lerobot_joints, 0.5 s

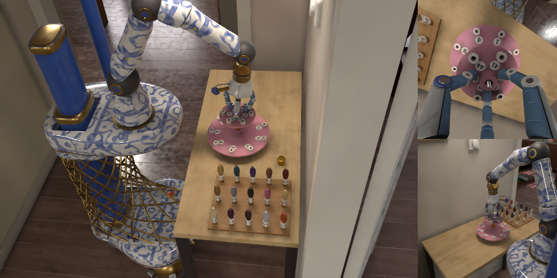R joints 12 21 14 110 -6 57 -82, 451 3 975, -12 0 -99, 5 100 -1, 41, tips 0 -28 147, 26 15 146, -24 14 147. Torso joints 541. Base. Camera 617 -1146 2070, -16 67 -73, 99 15 -9
{"j1.pos": 11.7, "j2.pos": 20.6, "j3.pos": 14.4, "j4.pos": 110.1, "j5.pos": -5.7, "j6.pos": 56.8, "j7.pos": -81.8, "grip.pos": 29, "thumb_x.pos": 0.0, "thumb_y.pos": -28.3, "thumb_z.pos": 146.7, "index_x.pos": 25.9, "index_y.pos": 15.2, "index_z.pos": 146.4, "middle_x.pos": -23.9, "middle_y.pos": 13.7, "middle_z.pos": 146.6, "t1.pos": 540.9, "forward.pos": 0.0, "left.pos": 0.0, "turn_left.pos": 0.0}

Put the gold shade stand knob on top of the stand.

{"j1.pos": 13.0, "j2.pos": 18.8, "j3.pos": 14.6, "j4.pos": 109.4, "j5.pos": -5.0, "j6.pos": 58.9, "j7.pos": -84.1, "grip.pos": 32, "thumb_x.pos": 0.0, "thumb_y.pos": -30.9, "thumb_z.pos": 146.7, "index_x.pos": 27.2, "index_y.pos": 15.4, "index_z.pos": 146.7, "middle_x.pos": -25.9, "middle_y.pos": 14.8, "middle_z.pos": 146.6, "t1.pos": 541.0, "forward.pos": -0.1, "left.pos": -0.1, "turn_left.pos": 0.0}
